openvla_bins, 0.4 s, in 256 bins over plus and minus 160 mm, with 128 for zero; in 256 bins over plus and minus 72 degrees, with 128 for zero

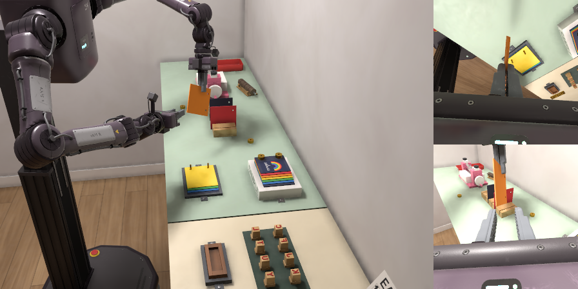R -139 -113 1498, 46 -29 84, 89 9 -46, 28. L -56 -217 1660, -2 99 15, 78 11 -61, 2. Base. Camera 913, -2 -86 -51

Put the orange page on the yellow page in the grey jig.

131 126 133 128 128 128 64 116 146 94 121 111 130 0 128 128 128
